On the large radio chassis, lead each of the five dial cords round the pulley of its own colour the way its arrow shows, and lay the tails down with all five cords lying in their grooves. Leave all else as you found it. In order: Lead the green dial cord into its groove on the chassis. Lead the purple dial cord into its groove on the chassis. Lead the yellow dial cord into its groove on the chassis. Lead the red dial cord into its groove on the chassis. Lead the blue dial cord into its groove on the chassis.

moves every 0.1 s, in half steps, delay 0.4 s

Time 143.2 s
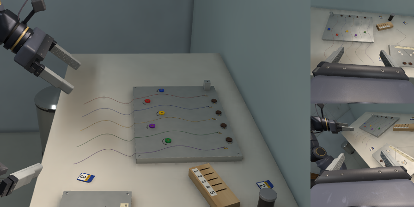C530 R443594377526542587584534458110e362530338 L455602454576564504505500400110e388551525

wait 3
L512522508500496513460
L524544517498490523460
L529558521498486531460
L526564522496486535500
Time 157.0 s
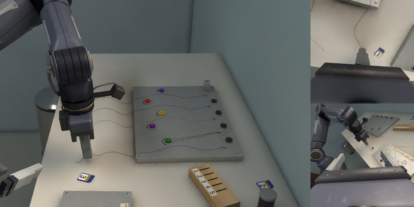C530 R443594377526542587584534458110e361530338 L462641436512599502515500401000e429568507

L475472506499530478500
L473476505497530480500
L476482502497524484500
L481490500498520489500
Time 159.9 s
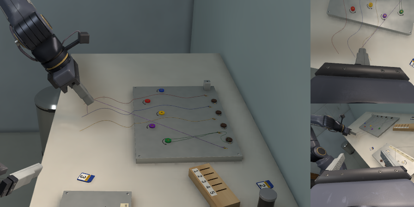C530 R443594377526542587584534458110e361530338 L459632480550586512525500403000e384556531

L483522477501504503500
L473508456501510503500
L468498440499514502500
L467486425500520500500e517490487
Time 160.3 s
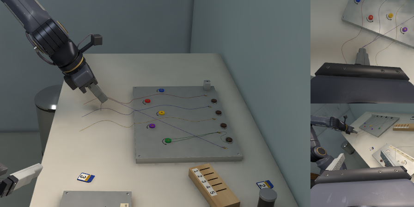C530 R443594378526542587584534458110e361530338 L466641493551584519536499407000e386562535

L473476414500524500500e524490485
L482466407500528500500e533488480
L496460403500530500500e541486474
L509468402500530500500e557498471
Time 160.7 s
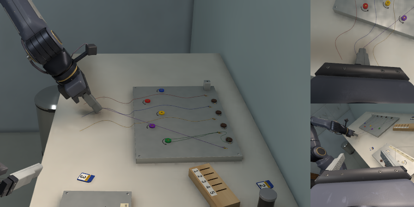C530 R443594378526542587584534458110e361530338 L461643486551585516530500405000e388561533

L521482399499530502500e575512467
L535494400498528499500e587524463
L548498407499526497500e588530461
L560500413499522496500e587534457
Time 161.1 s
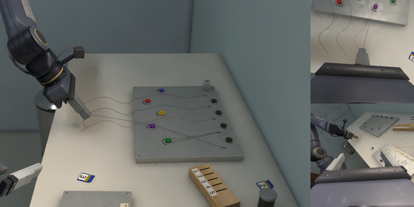C530 R443594378526542587584534458110e361530338 L458635465553584505509501400000e398559527

L572498422498518493500e579536456
L584498436497512490500e568538458
L593500448498506489500e559538459
L600500463498502489500e551538463
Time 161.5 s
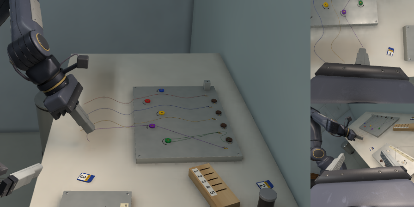C530 R443594377526542587584534458110e361530338 L466634445553584495490500401000e416564519

L604498475498500489500e543536469
L606498495498496489500e534534476
L607500508498492489500e529534478
L604498529498490489500e519528488
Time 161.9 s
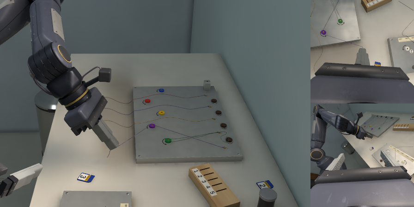C530 R443594377526542587584534458110e361530338 L484635432558581490483500402000e429572510

L600498542497488490500e515528493
L590502557499486491500e510526501
L577510565499486491500
L551518565500488494500
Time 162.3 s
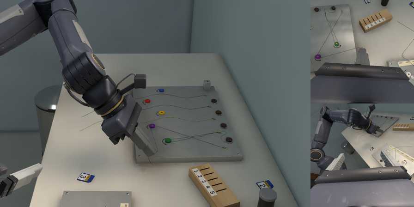C530 R443594377526542587584534458110e361530338 L503635430562578491485500401000e434577506

L524522553499490497514
L508514531
L502504513501498498500
hold
